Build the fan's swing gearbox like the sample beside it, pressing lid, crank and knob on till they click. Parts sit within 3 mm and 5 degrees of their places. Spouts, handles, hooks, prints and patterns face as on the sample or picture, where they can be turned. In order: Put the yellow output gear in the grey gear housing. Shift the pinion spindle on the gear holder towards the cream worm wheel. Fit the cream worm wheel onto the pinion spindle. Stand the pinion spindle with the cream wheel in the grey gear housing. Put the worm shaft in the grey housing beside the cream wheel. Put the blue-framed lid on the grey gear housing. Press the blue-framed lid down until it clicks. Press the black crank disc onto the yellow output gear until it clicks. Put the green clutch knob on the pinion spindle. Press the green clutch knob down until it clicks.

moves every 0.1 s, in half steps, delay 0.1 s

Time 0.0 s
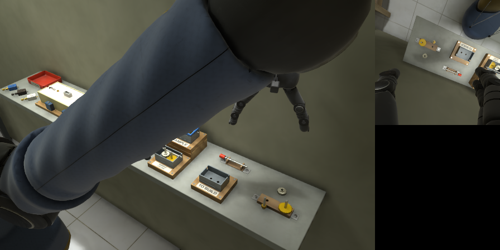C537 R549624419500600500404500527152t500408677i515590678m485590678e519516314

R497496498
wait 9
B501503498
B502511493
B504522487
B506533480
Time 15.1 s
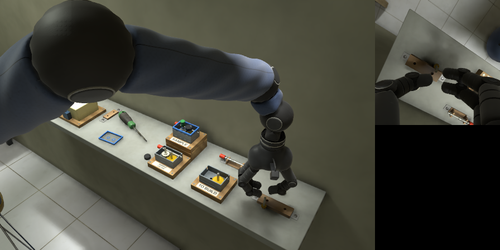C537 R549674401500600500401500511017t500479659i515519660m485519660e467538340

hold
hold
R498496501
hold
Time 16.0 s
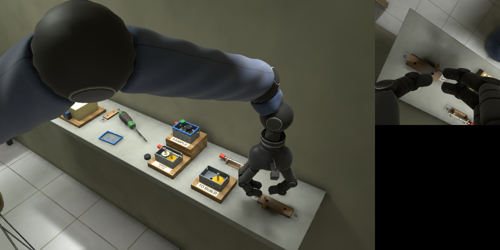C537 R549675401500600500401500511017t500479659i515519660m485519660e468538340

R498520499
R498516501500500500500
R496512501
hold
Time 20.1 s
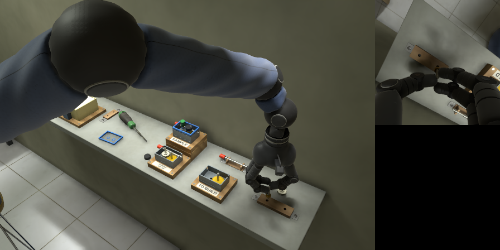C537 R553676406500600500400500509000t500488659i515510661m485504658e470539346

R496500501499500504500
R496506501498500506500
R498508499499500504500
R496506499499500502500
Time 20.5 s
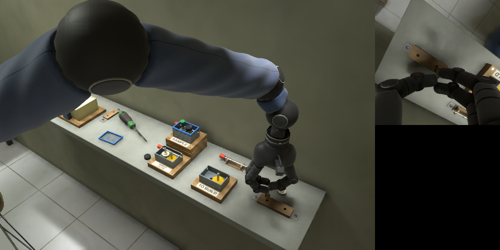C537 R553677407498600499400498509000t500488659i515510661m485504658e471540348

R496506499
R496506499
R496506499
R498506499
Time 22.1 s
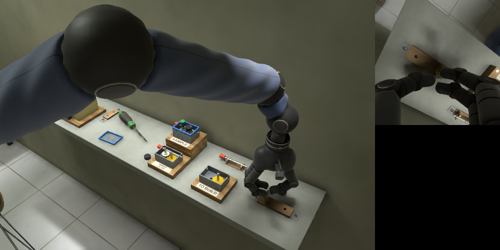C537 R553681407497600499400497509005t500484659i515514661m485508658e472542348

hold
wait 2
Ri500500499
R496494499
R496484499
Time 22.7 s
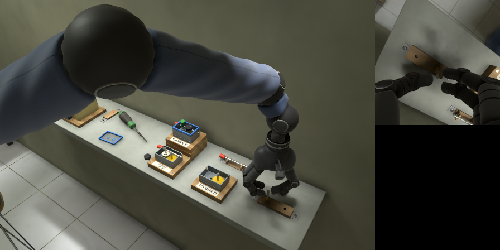C537 R553681407497600499400497509015t500480659i515518661m485518660e472542348

R500472500
R509456506500506500500
R521450516501514498500t500496500i500504500m500505500
R536468526499522498500t500495500i500505500m500506500
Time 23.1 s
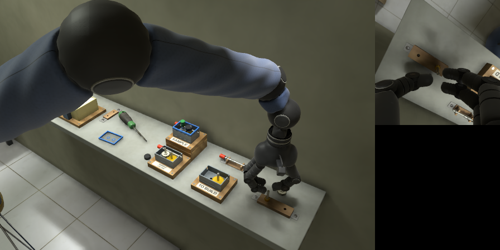C537 R554676407497600499401497511015t500480659i515518660m485518660e471540349

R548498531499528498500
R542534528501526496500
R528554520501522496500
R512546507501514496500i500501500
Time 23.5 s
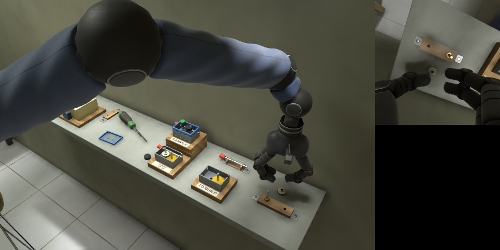C537 R563675413499600499404499529025t500475659i515523660m485523660e475543357

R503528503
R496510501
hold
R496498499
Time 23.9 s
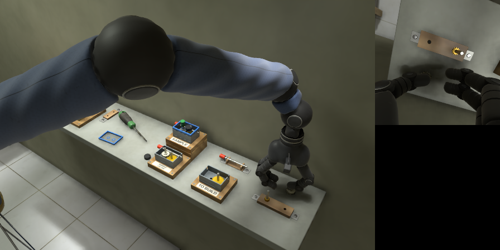C537 R565683414500600499406500535026t500475659i515524660m485524660e478548358

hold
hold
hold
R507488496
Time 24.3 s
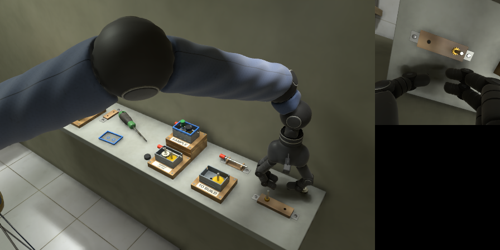C537 R565683414500600500406500534026t500475659i515524660m485524660e478549358

R519480491
R531474485
R538472483500502500500
R533476484
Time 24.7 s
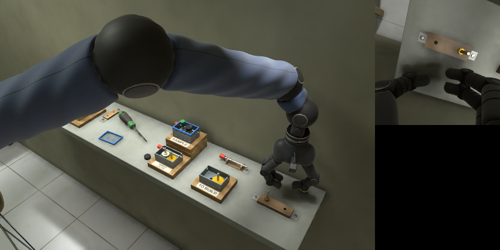C537 R569680413500600500406500534026t500475659i515524660m485524660e478548360

R524480488
R510486492
hold
hold
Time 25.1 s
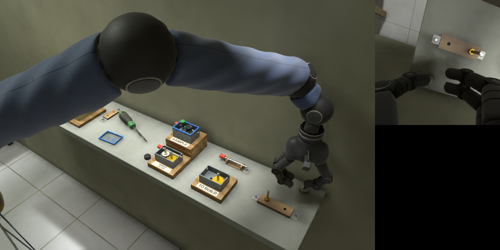C537 R576677410500600500406500535026t500475659i515524660m485524660e479548363

hold
R489494487502500501500t500499500i500501500m500501500
R481488472506500500500
R478480459511500499500e493514419
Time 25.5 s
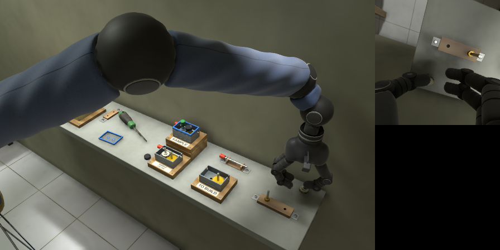C537 R574677408500600501406499535027t500475659i515524660m485524660e478548361

R477476453515502498500
R500492485521502499500
R534512536525502500500
R553526566523502500500
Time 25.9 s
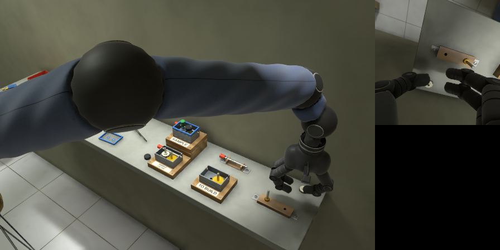C537 R573674404501599514407496536028t500474659i515525660m485525660e476551342

R550530567519504499500
R533526546515502498500
R513522520509500496500
R501514504
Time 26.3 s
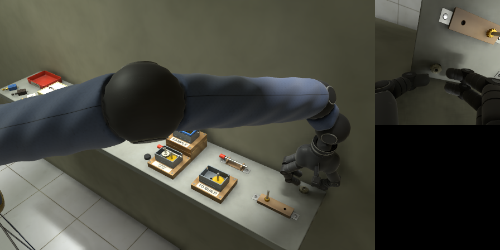C537 R583682416501597526407491536028t500474659i515525660m485525660e481561347

hold
hold
hold
R498496501
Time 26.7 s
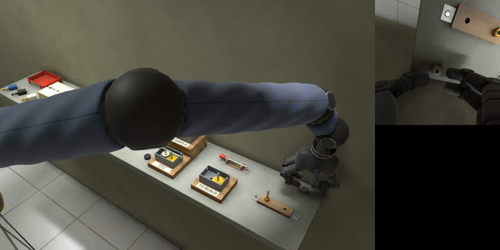C537 R583683416502596527407492536028t500474659i515525660m485525660e482563346

hold
R498496501
hold
hold
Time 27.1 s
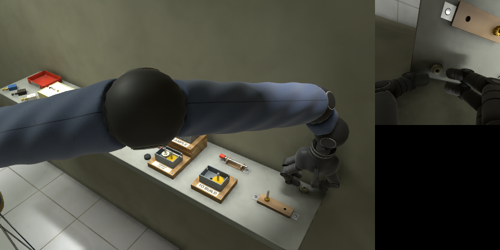C537 R584683417502596527407492536028t500474659i515525660m485525660e482563346

R498508501502502501500
R498522501t500505500i500496500m500496500
R498526501i500495500m500495500
R498518501t500505500i500495500
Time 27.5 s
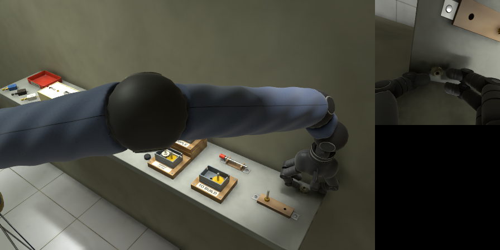C537 R584687417502596528408491537024t500477659i515523660m485523660e483565346

R496508501t500503500i500495500m500495500
Rt500503500i500496500m500496500
Rt500498499i500499500m500501500
Rt500500498i500499499m500500499
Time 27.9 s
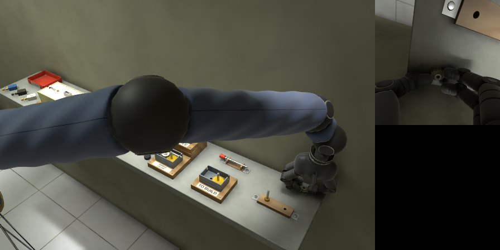C537 R584689418502596528408491537016t500480659i515519661m485518660e483566347

hold
Rt500502499i500498499m500498499
Rm500499500
Rt500502500
hold
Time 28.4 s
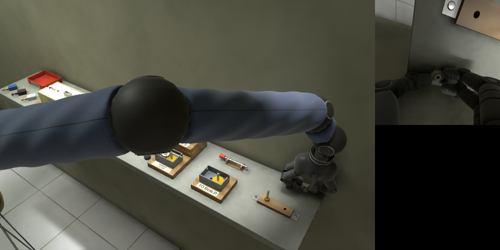C537 R584689418502596528408491537016t500479658i515518660m485517659e483566347

hold
R496496499m500499500
R497496497
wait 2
R496496499
hold
R494488498
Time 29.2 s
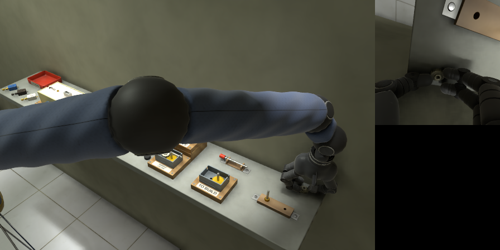C537 R584689417502596528408491537016t500479658i515519660m485517659e483566346

R490474497
R477464492e494500482
R459462485e489502458
R444466479500502500500t500502499i500497499
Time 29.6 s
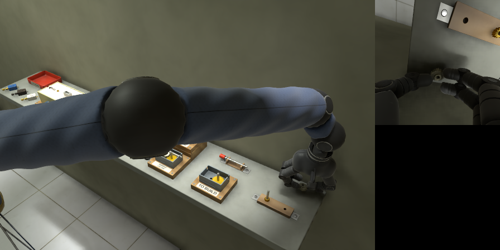C537 R581684416502596528408491537016t500479658i515519660m485517659e482565343

R439466480t500503499i500496499m500499500
R441468482
R443468483t500504498
R443470483i500495498m500498500
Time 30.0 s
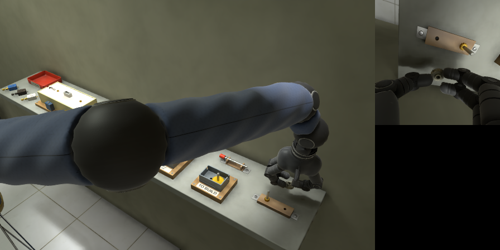C537 R569678412503596528408492538015t500480659i515519660m485516659e476564328

R443468481499500502500t500504498
R443470481e475474470
R453482483499502502500t500505497i500493497m500499499e479470484
R466494489
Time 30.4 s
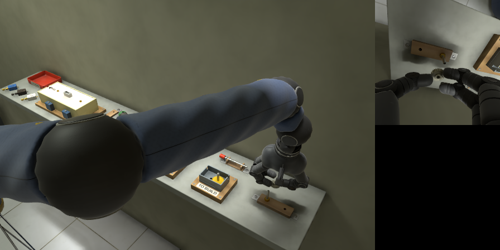C537 R557672408503596528408492538014t500480658i515519661m485514659e470562317

R481504495t500504499i500494498
Rt500502499i500495498m500501501
hold
Rt500502499
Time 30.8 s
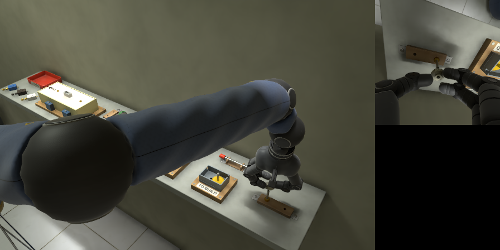C537 R554673408502596528408491539014t500480659i515519661m485514659e468560314

hold
hold
R496498499
R495500495499500502500
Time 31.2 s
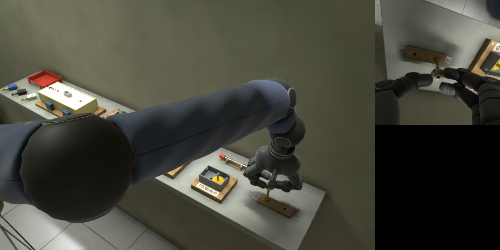C537 R554673407502596528408491539014t500480659i515519661m485515659e468560314

R494500492
R492502492499500502500
R491504494
R495506497
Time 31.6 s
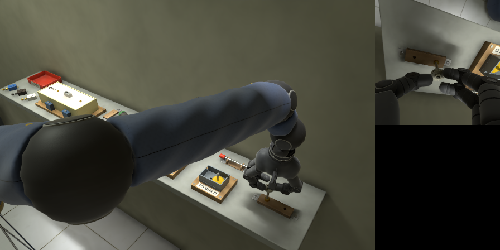C537 R553674406501596528408490539014t500480659i515519661m485515659e468560314

R496506499
R498506499
R496508499
R496508499
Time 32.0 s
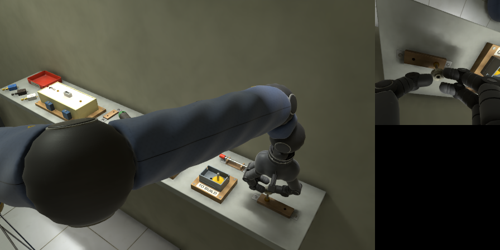C537 R553676406501596528408490539014t500480659i515519661m485515659e469561314

R496506499
R498506499
R496508499
R496508499
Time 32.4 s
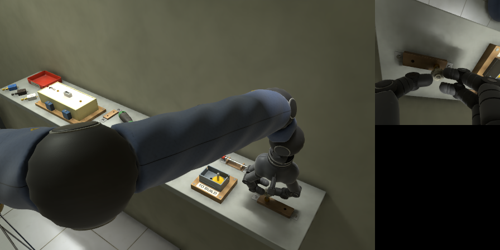C537 R553679406501596528408490539014t500480659i515519661m485515659e469563314

R496506499
R498506499
R498506499
R496506499
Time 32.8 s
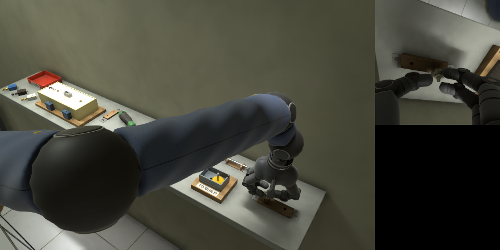C537 R553681406501596528408490539014t500480659i515519661m485515659e470564314

R496506499
R496506499
R496504499
hold
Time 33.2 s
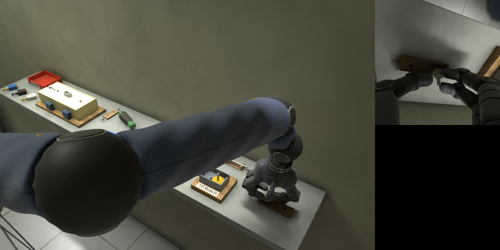C537 R553683406501596528408490539014t500480659i515519661m485515659e470565313

hold
R498496499
Rt500501500i500498499
R498490499489498501500t500499500i500501500e515494531
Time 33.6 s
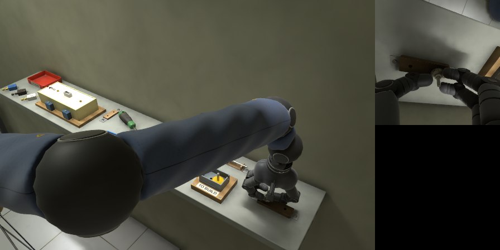C537 R553684406501596528408490539014t500480659i515519661m485515659e470566313

R496482501479496501500t500501500i500499499m500497501e520466565
R496482507473496501500m500496501e521448591
R495486509471496500500
R496490507473496501500m500495500
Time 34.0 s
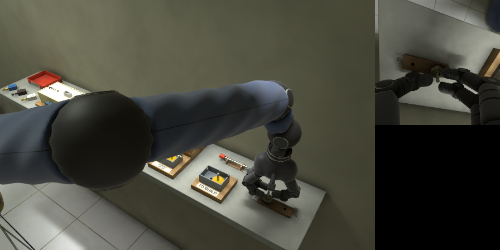C537 R553681406500599513407495538012t500480659i515518660m485512660e473559324

R495492503482496499500t500501500m500499500
Rt500503498i500498499m500499499
Rt500504500i500497500m500497500
Rt500505500i500495500
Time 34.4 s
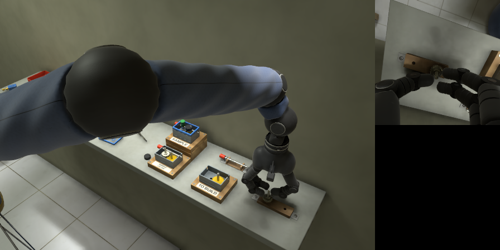C537 R553681406500600501407499536008t500482658i515517660m485509660e474551337

R498496501t500504501
Rt500505500i500495500
Rt500504500i500495500
Rt500504500i500495500
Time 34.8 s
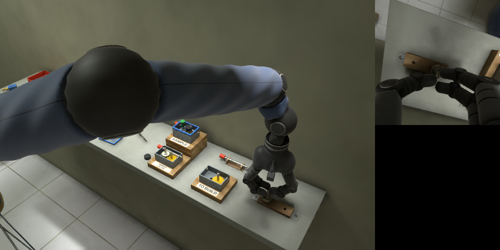C537 R553681407500600502407499536000t500488659i515512660m485507660e474551338

Rt500500499i500500499
Rt500502498i500499499m500498499
Rt500504497i500497498m500496498
R497496497t500505497i500496498m500495498
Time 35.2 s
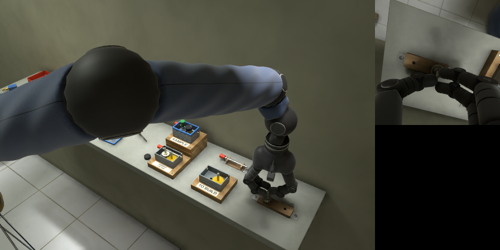C537 R553681406500600502407499536000t500489658i515511660m485506660e474551338

hold
R496496499t500505497i500495497
Ri500495498
hold
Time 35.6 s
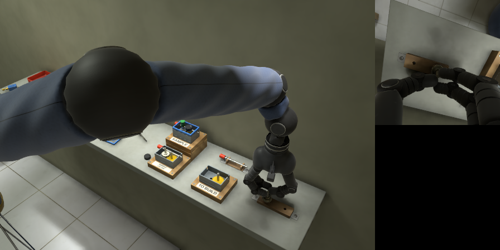C537 R553681406500600502407499536000t500490658i515511660m485503659e474551337

R496488499m500498499
R497476497
R488462493i500495497
R474452483500498500500
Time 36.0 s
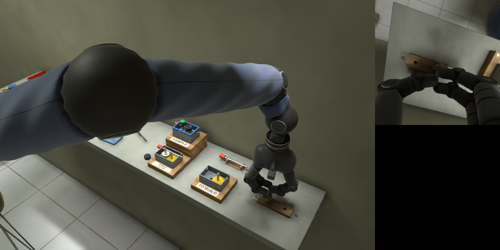C537 R553678406500600502407499536000t500491657i515509660m485503659e474550337

R460448473500496500500t500504498i500497499m500499499e472466474
R443450466500494500500e458440480
R428452468499494502500e449432480
R411460484498492501500e459458468
